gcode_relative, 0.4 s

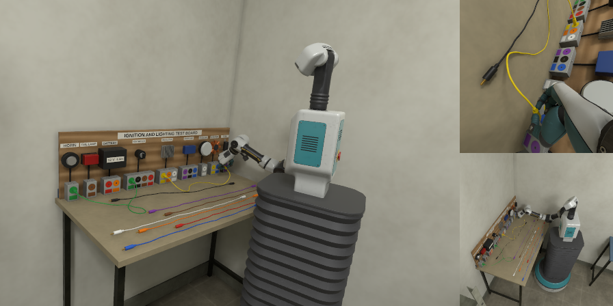R 552 -452 63, 22 -59 -77, 66 67 -33, 2, tips 18 34 106, 18 58 108, 7 45 63, -10 43 56, -22 42 51. Base. Camera -167 1113 555, 40 -89 -22, -89 -43 12

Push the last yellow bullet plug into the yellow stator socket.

G91 G1 X22.5 Y3.5 Z-2.6 A-4.1 B4.3 C14.3 S0.0
M100 (index) 0.1 0.0 0.8
